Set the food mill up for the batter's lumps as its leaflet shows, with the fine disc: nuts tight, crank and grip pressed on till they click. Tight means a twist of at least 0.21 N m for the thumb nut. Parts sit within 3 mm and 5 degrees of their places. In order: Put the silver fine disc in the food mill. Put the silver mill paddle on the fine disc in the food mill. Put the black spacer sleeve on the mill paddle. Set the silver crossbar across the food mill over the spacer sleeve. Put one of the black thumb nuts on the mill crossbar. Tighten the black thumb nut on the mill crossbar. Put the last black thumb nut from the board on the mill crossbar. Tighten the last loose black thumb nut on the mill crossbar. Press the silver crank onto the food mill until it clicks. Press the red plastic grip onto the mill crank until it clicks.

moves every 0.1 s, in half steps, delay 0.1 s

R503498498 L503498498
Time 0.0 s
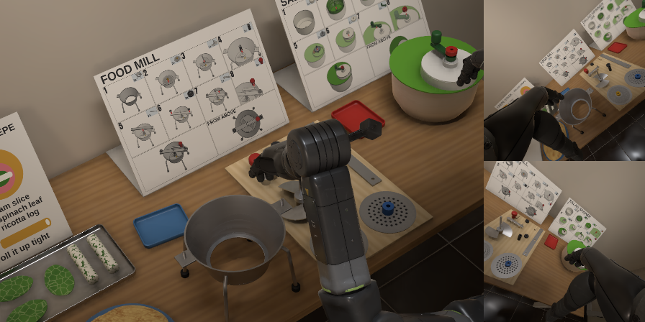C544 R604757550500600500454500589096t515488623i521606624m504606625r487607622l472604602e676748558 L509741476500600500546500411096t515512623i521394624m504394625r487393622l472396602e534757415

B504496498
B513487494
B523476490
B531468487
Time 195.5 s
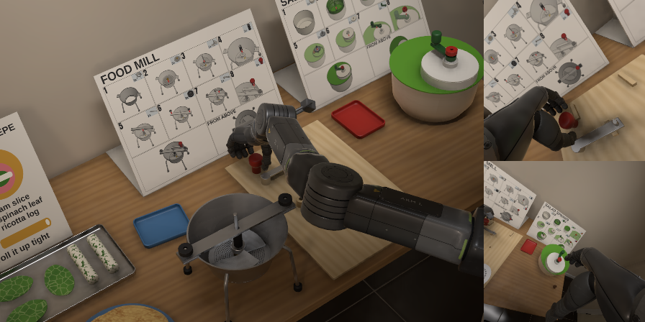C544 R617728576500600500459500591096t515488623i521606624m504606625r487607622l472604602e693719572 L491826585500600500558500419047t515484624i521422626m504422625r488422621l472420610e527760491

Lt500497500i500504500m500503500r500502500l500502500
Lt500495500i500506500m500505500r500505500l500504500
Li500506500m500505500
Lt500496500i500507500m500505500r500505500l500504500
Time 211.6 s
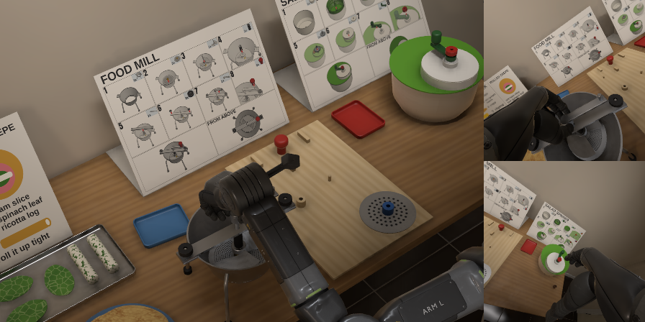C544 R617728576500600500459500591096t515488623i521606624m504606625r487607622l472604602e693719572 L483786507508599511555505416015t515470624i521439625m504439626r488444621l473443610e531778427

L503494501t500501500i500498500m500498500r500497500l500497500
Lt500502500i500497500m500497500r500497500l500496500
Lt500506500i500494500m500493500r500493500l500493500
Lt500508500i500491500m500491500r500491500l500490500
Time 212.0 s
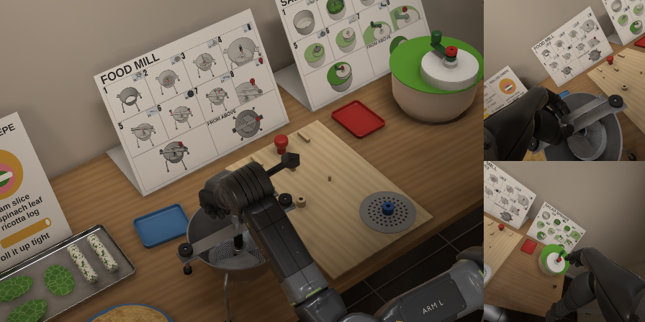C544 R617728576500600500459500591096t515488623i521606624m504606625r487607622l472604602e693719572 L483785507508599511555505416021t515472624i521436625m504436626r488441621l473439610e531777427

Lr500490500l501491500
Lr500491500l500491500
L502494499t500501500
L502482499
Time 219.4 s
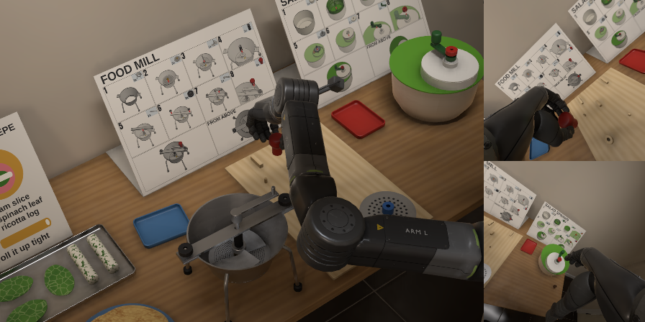C544 R617728576500600500459500591096t515488623i521606624m504606625r487607622l472604602e694719572 L504788560500600501547501412026t515473624i521433626m503432625r488438621l472437609e524753460

L498438415
L498438415
L497438413
L497444413
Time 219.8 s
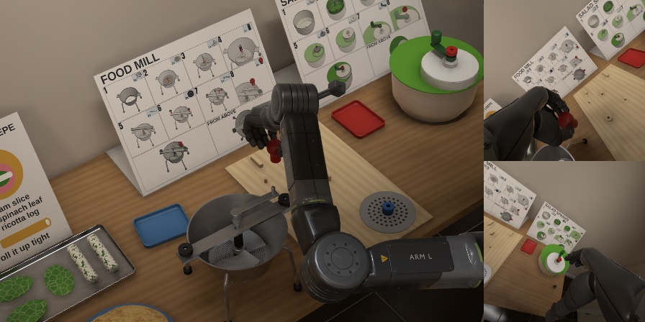C544 R617728576500600500459500591096t515488623i521606624m504606625r487607622l472604602e694719572 L503776541501600502547501412026t515473624i521433626m503432625r488438621l472437609e525757448

L496450412
L497468422500502500500
L498490436
L500508461
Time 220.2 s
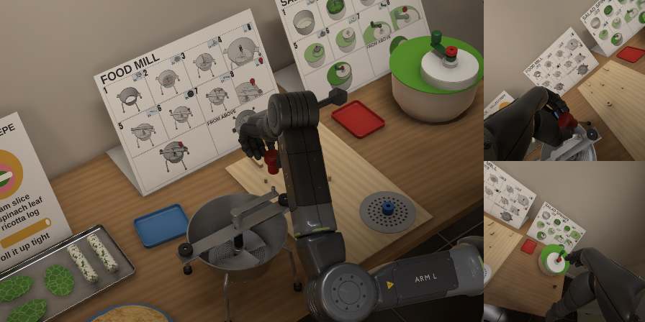C544 R617728576500600500459500591096t515488623i521606624m504606625r487607622l472604602e694719572 L502766524501600502547501412026t515473624i521433626m503432625r488438621l472437609e526763439

L501516483
L502512496
hold
hold
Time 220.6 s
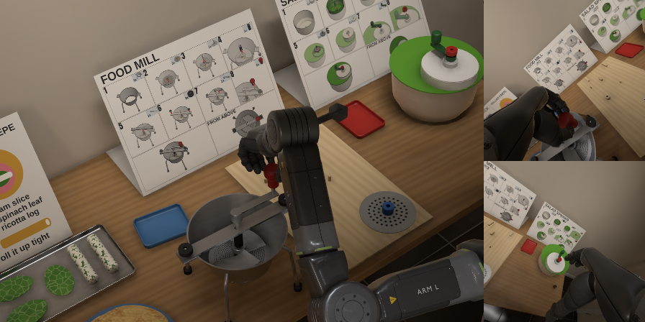C544 R617728576500600500459500591096t515488623i521606624m504606625r487607622l472604602e694719572 L502769518501600502547501412026t515473624i521433626m503432625r488438621l472437609e527767435

hold
L502500499
L502502499
L503504501
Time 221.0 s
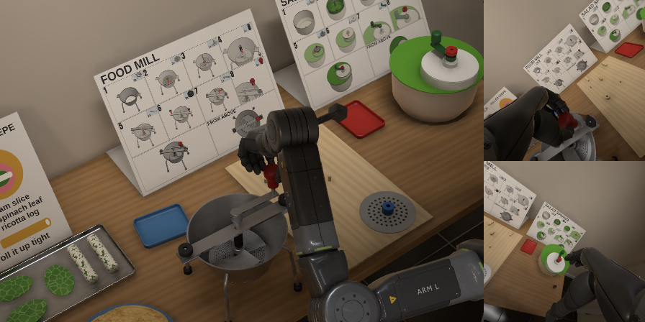C544 R617728576500600500459500591096t515488623i521606624m504606625r487607622l472604602e694719572 L501770518501600502547501412026t515473624i521433626m503432625r488438621l472437609e527767435

L503506501
L502508499
L503506498
L503502498
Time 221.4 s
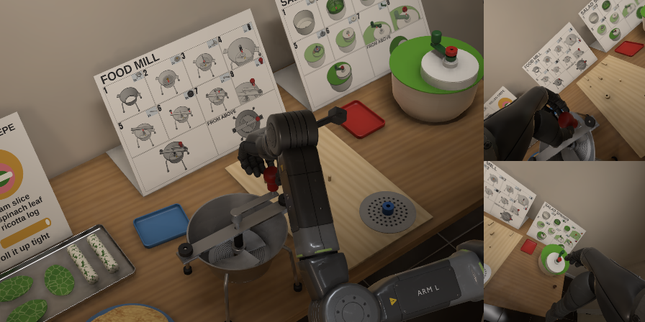C544 R617728576500600500459500591096t515488623i521606624m504606625r487607622l472604602e694719572 L501772518501600502547501412026t515473624i521433626m503432625r488438621l472437609e527768435

hold
L503498501
hold
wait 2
L502504499
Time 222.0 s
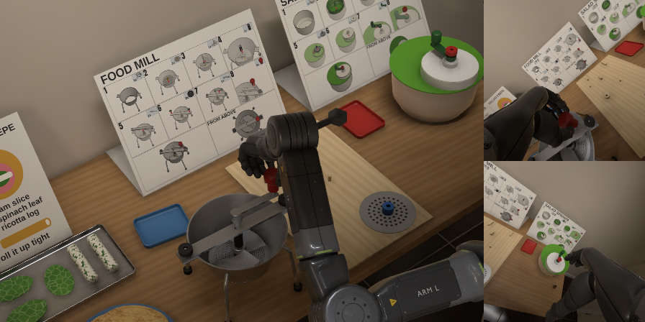C544 R617728576500600500459500591096t515488623i521606624m504606625r487607622l472604602e694719572 L501772518501600502547501412026t515473624i521433626m503432625r488438621l472437609e527768434

L501512497
L502514496
L503510498
L503508501
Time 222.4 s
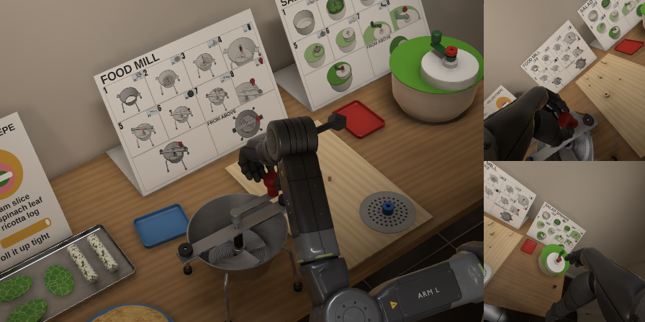C544 R617728576500600500459500591096t515488623i521606624m504606625r487607622l472604602e694719572 L501775518501600502547501412026t515473624i521433626m503432625r488438621l472437609e528770433

L502508499
L502506499
L501504497499500498500
L499498498
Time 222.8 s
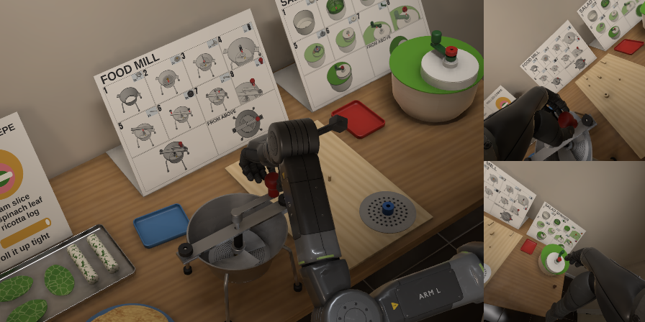C544 R617728576500600500459500591096t515488623i521606624m504606625r487607622l472604602e694719572 L502776518501600502546501411026t515473624i521433626m503433625r488438621l472437609e528770433

L499494498
L502488499
L502486499
L504488500
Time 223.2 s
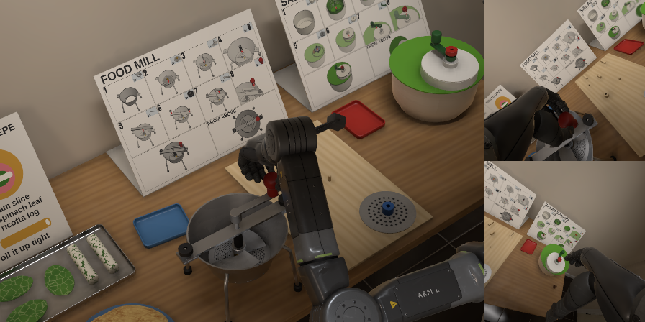C544 R617728576500600500459500591096t515488623i521606624m504606625r487607622l472604602e694719572 L501775518502600501547500412026t515474624i521433625m503432625r488438621l472437609e528770433

hold
L504492500
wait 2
L505498501
L504504502t502490498i500506499m501504499
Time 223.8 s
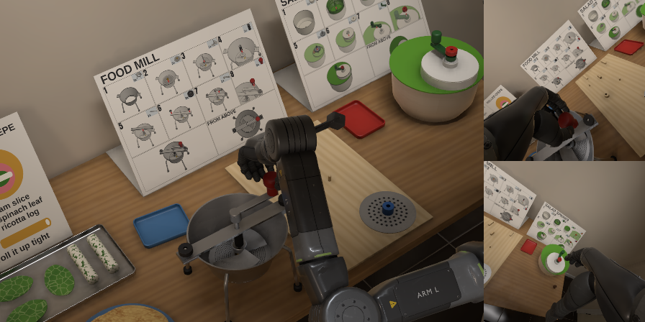C544 R617728576500600500459500591096t515488623i521606624m504606625r487607622l472604602e694719572 L501774518502600501547500412026t514474624i521433625m503432625r488438621l472437609e528769434

L503502501t501497500i500502500m500501500
Lt500501500i500499500m500499500r500499500l500499500
L502496499m500499500r500498500l500498500
L502496499t500502500i500498500m500498500r500497500l500497500
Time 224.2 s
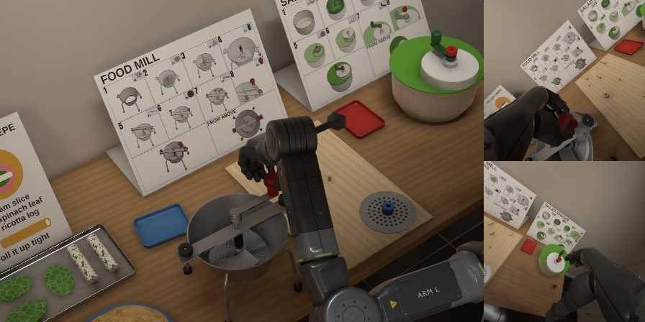C544 R617728576500600500459500591096t515488623i521606624m504606625r487607622l472604602e694719572 L501775518502600501547501411028t515475625i521433626m503432626r488438621l472437609e528769433

Lt500502500i500498500m500497500r500497500l500497500
L503496498t500506500i500495500m500494500r500493500l500493500
Lt500509500i500491500m500491500r500489500l500487500
Lm500494500r500489500l500488500
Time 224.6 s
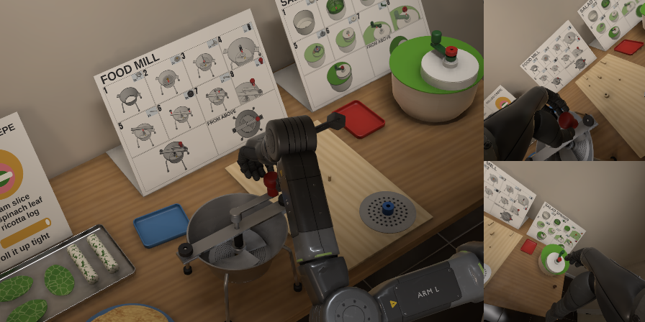C544 R617728576500600500459500591096t515488623i521606624m504606625r487607622l472604602e694719572 L501775518502600501547501411034t515478625i521430626m503428626r488434621l472432609e528769434

Lr500491500l500492500
L502492499t500501500r500496500
L503480501t500501500i500498500m501499500r500497500l500498500
L505462497t500502500i500497500m501497500r500497500l500497500
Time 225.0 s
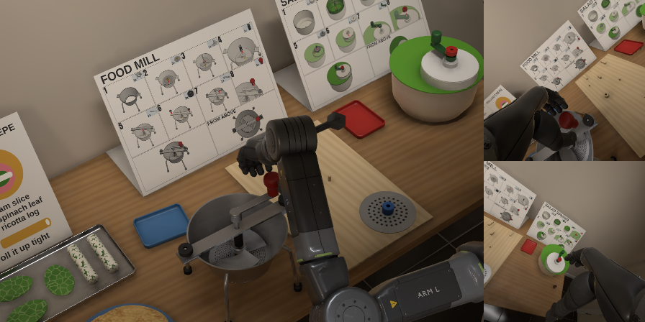C544 R617728576500600500459500591096t515488623i521606624m504606625r487607622l472604602e694719572 L501774518502600501547500412048t515485625i521422626m503422626r488422621l472420609e528769434

L510438489t500504500i500496500m500495500r500495500l500496500
L524430474m500497500
L543444448t501506500i500495500m500495500r500495500l500495500
L555462429t501504500m500497500
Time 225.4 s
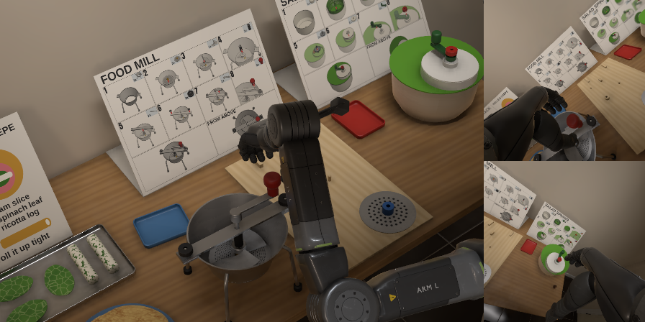C544 R617728576500600500459500591096t515488623i521606624m504606625r487607622l472604602e694719572 L503763516502600502547501412055t514488625i521418626m504418626r488417621l472416609e527765436

L556470426t500506500i500494500m500494500r500495500l501497500
L548476441r500496500
L533484461r500496500l501498500
L520492479r500498500l500497499
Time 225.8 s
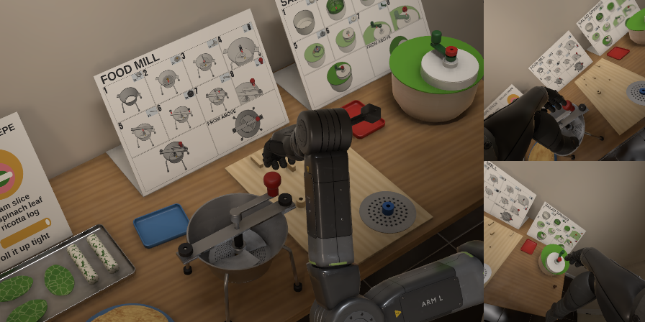C544 R617728575500600500459500591096t515488623i521606624m504606625r487607622l472604602e694719572 L514757502501600502547501412067t515494625i521412626m504412626r488412622l473411609e528769432

Lm500499500
hold
hold
hold
